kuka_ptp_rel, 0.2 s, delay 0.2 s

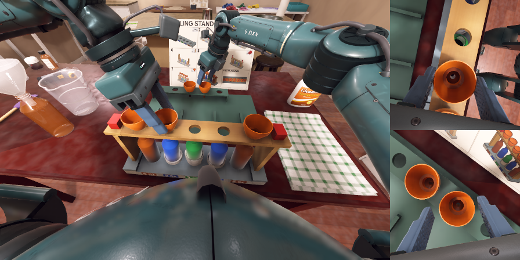R joints 101 2 -103 43 -69 70 -11, 646 9 108, 22 26 -94, 76 -65 0, 63. L joints 114 50 -83 129 -58 79 -8, 302 90 198, -1 -36 -93, -100 0 1, 55. Torso joints 371. Base. Head 5 50. Camera 106 7 395, 64 6 -76, 9 -100 0

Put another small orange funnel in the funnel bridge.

R: PTP_REL {A1 -0.33, A2 0.10, A3 -0.12, A4 0.23, A5 -0.16, A6 -0.38, A7 0.08}
L: GRIP(51.8)
